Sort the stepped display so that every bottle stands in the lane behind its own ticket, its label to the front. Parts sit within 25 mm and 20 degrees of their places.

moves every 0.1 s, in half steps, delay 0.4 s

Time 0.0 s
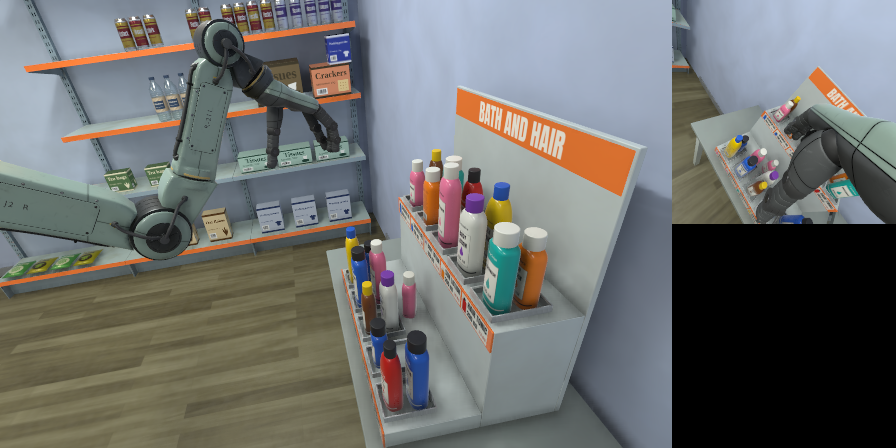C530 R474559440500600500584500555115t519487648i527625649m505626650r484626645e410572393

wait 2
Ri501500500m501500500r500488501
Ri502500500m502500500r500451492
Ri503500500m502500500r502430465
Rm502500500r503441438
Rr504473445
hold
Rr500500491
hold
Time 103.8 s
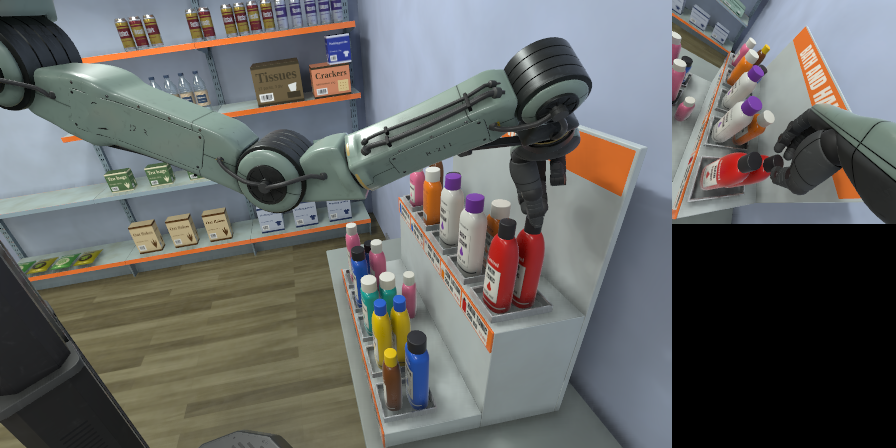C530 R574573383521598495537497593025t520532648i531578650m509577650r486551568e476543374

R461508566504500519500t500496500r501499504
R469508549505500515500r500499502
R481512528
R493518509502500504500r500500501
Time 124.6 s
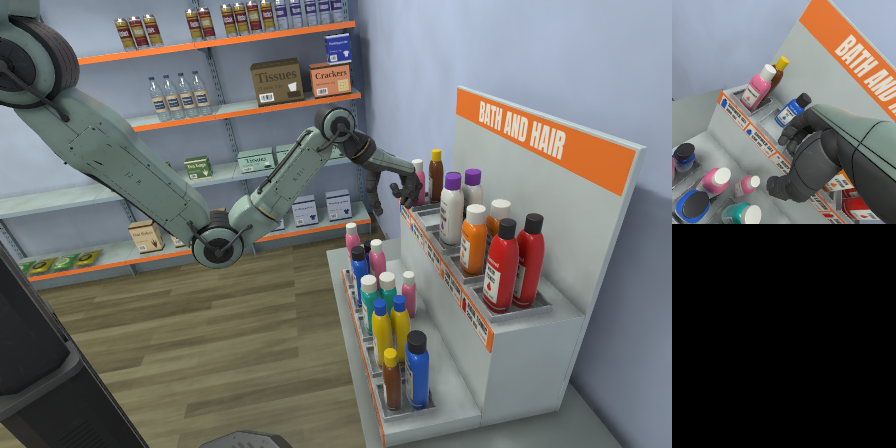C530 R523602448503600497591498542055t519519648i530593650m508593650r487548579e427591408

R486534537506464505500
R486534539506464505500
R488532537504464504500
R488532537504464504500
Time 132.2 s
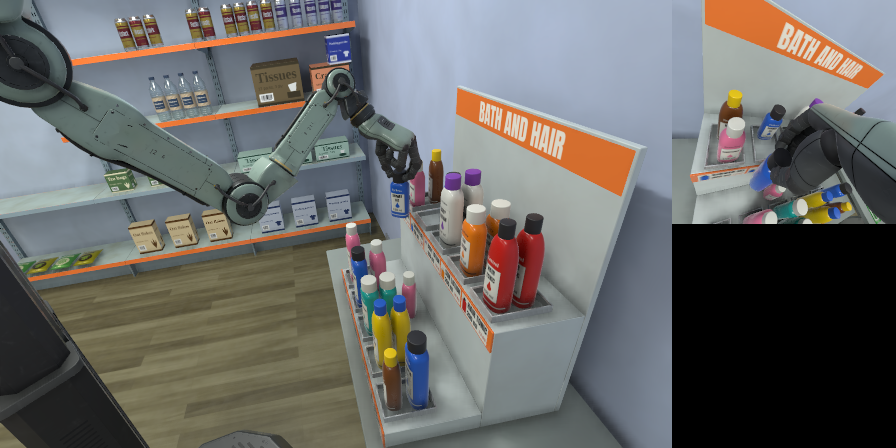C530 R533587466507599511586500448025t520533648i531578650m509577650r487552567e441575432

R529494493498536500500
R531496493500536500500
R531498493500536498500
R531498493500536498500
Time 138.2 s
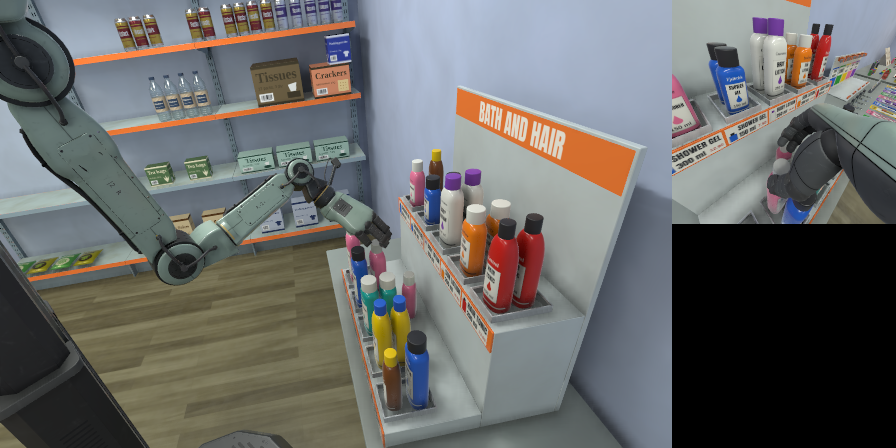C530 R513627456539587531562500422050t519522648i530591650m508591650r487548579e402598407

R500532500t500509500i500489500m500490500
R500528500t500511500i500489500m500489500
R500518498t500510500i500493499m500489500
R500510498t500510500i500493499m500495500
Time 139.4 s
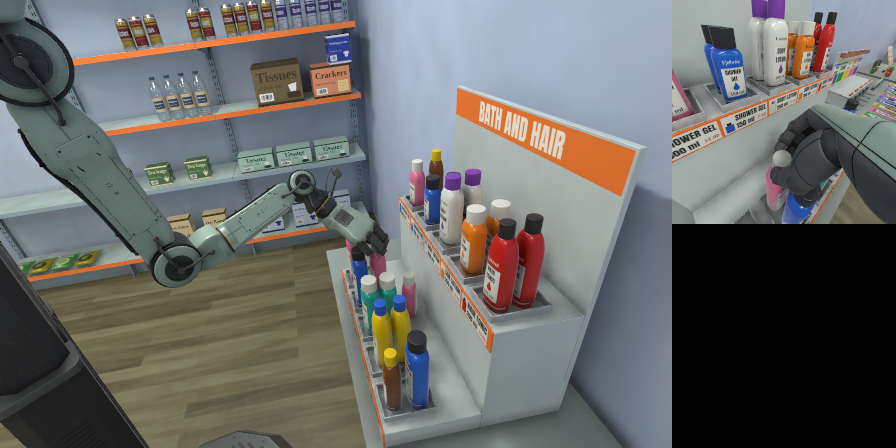C530 R513634456540586531562500422022t520535648i531575650m508577649r487548576e401598406

R500486500r500501497
R502474502
R499466506i497481494r500501497
R498466522
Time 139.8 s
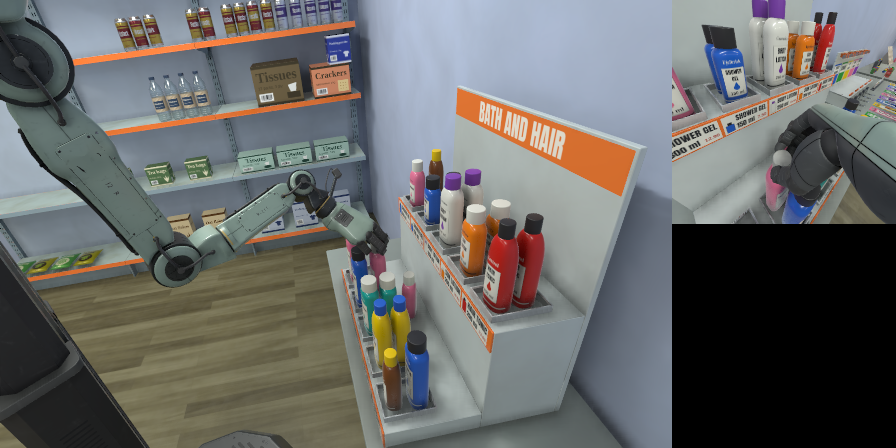C530 R512634456540586531562500422022t520535648i531575650m508577649r487548573e401598406

R500474544500500502500
R497482566498500502500t503534487i497482493r499502499
R492488580496500502500t503533488m499483493
R488492579
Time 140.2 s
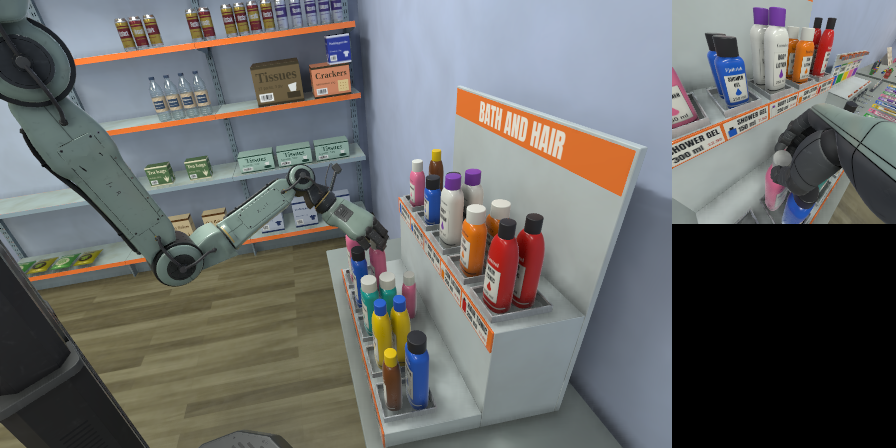C530 R512629457539587531562500422022t520535648i531575650m508577650r487550569e403598408

R485496571498500502500t503531488i498483494m499484493
R485500553i498484494
R486502535500500502500t503531489
R492506517
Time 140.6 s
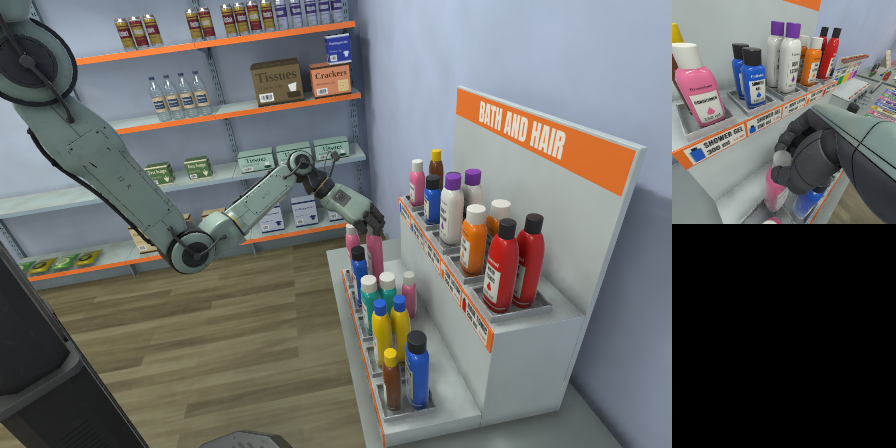C530 R511626472538588529562499421022t520535648i531575650m508577650r486552568e408595418

R498510504
R498508498
R498502498
hold
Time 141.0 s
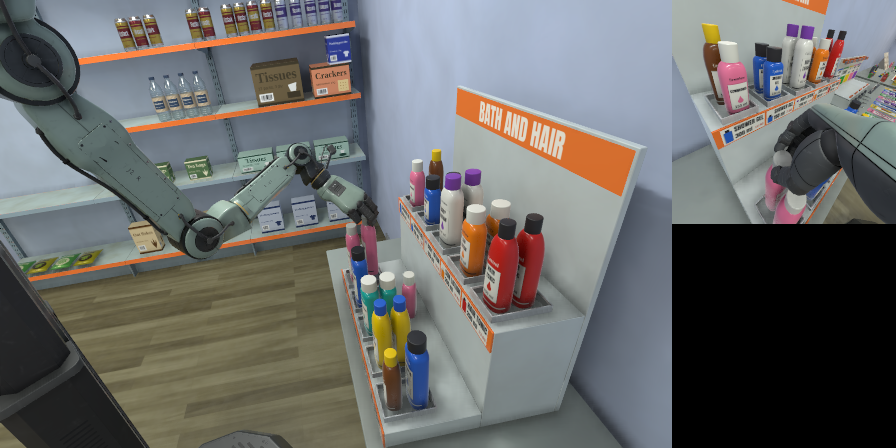C530 R508627482538588528562499421022t520534648i531574650m507577650r486552568e410593423

hold
R500514500502500498500
R500530500
R498530500
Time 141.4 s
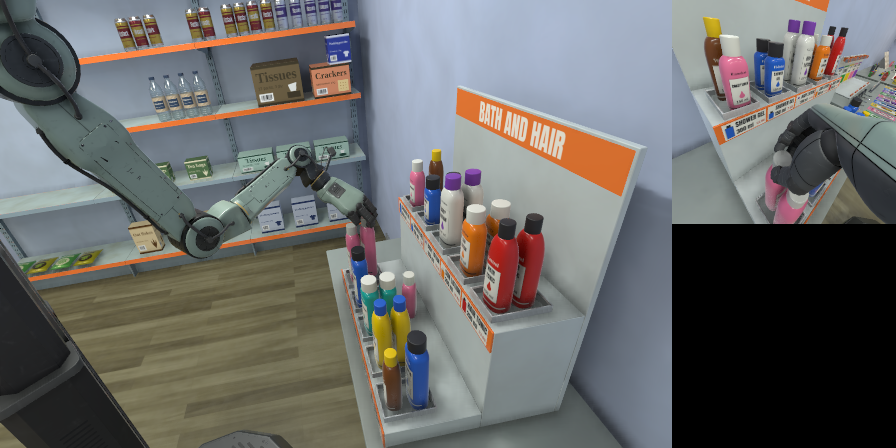C530 R508628482537588528562499421022t520534648i531574650m507577650r486552568e410593423

R498522500
R500510500
hold
Rt503532488i497483494
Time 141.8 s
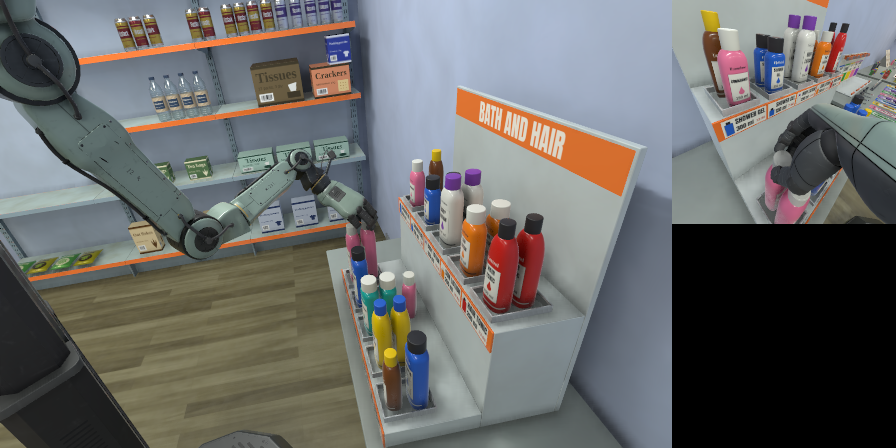C530 R508633483538588529562499421022t520534648i531574650m507577650r486552568e409593422

R500504500
R500506500500500500500t502525492i497487496m500488495
Rt501509498i499496499m500496499
R500504500t500499500i501500500m499500500
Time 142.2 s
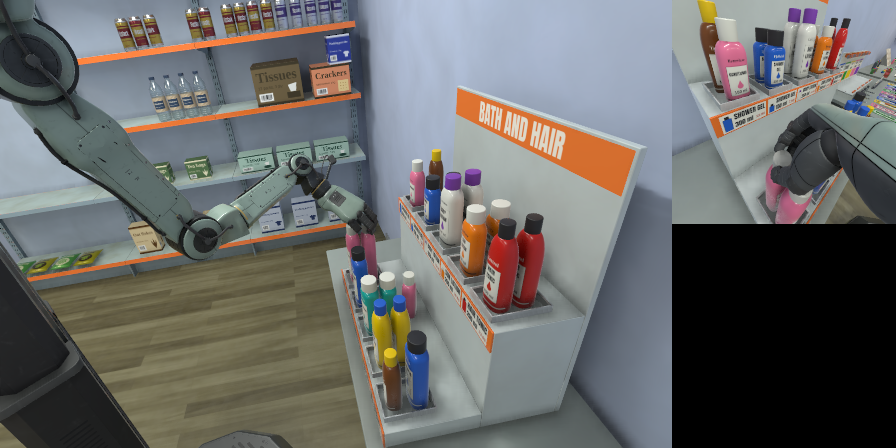C530 R508634483538588529562499421022t520534648i531574650m507577649r486552568e409593422

Ri501500500m500501500
R500502502i500501500
R500490500t500500499m500501500
R500478500500498500500t500498500i499503500m500503500
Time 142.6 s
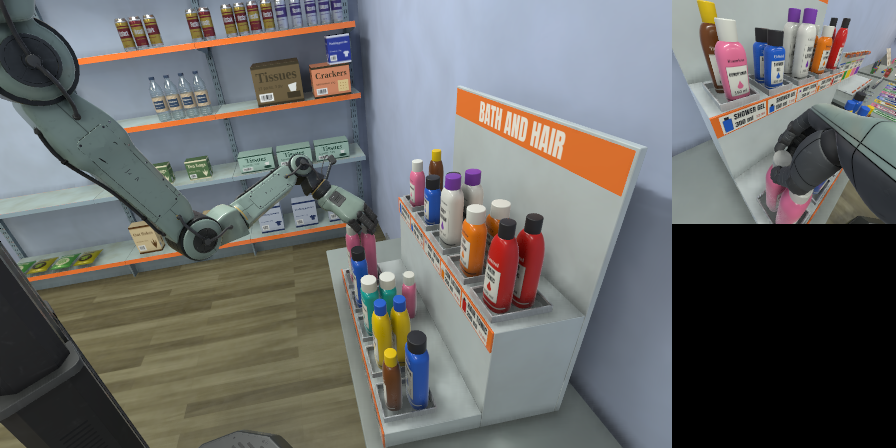C530 R508634482539587530562499421023t520534648i531575650m508577650r486552568e409594422

R504466500500492502500t500494500i499508500m500507500r500498503
R506458501498484504500t500491501i500511500m501511500r501497507
R510458503496476504500t500492501i500511500r501497508
R514460503493468505500t500495500i500506500m501504500r501499507
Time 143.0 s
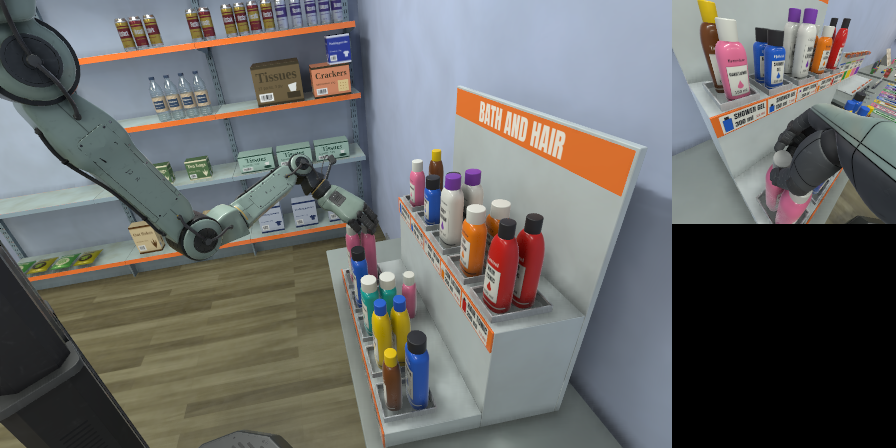C530 R508633483538588529562499421027t520532648i532576650m507579650r486552568e409594422

R516464506491466507500t500498500r500500505
R516466506491466505500
R514466505493464505500r500500502
R514468505491464505500
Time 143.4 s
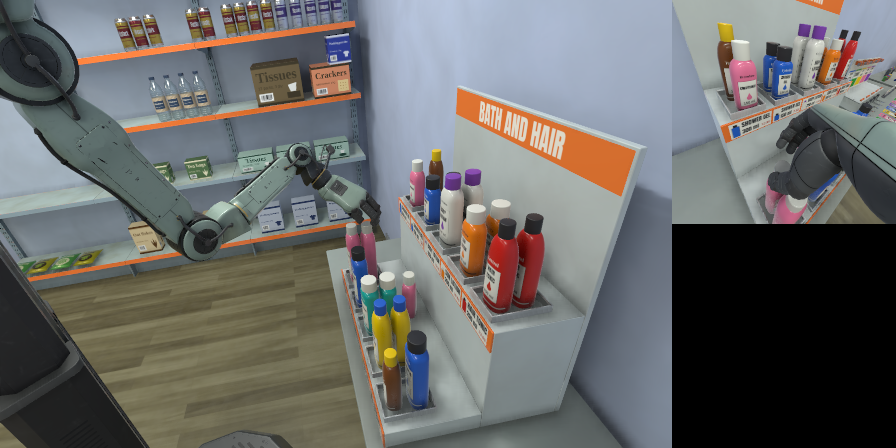C530 R509624483531589532573499431047t520523649i531589650m508590650r487549575e410594420

R514468505492466503500
R514468505492466503500
R513468507492464501500
R513470507492464501500
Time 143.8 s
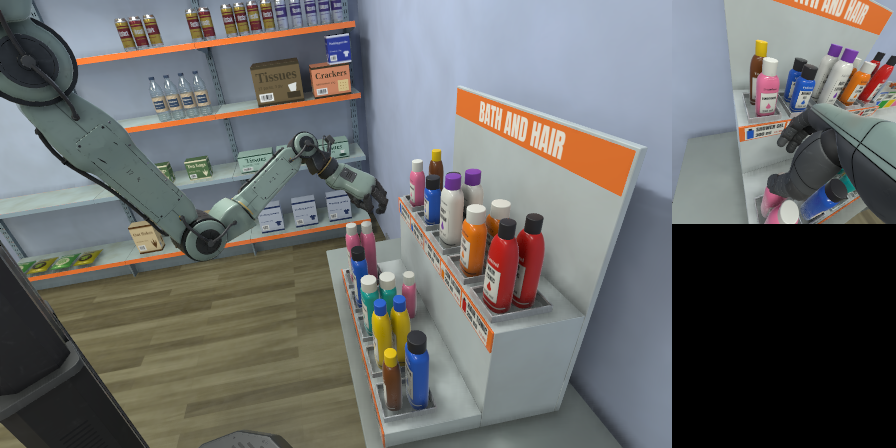C530 R512617485518593533589499453049t519522649i531589650m509590650r487549579e414593420

R513470507490466501500
R513470507490466501500
R513472507492466501500
R513470507492466499500
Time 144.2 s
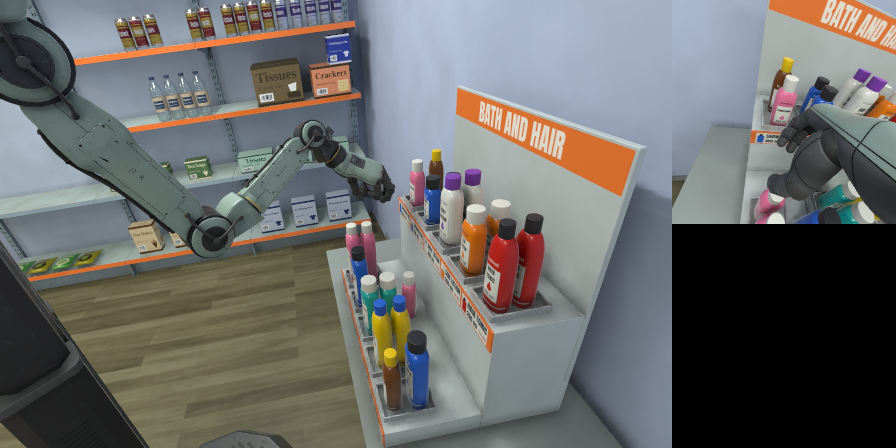C530 R514610486508595530598499479049t519522649i531589650m509590650r487549579e419591421

R513470507490464499500
R513472507490464499500
R515472508492466497500
R517474508492466497500
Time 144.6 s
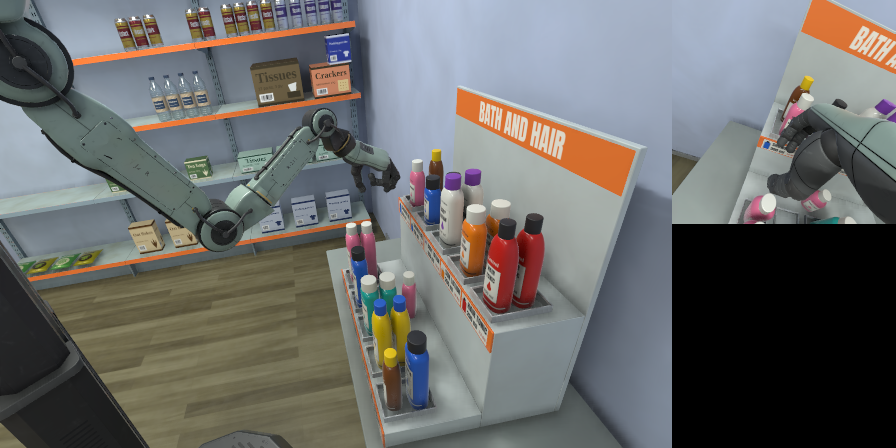C530 R517604487500597524600499505049t520522649i531589650m509590650r487549579e426588423

R519474508492466497500
R521476506492466497500
R524478504492466495500
R526478505492464495500
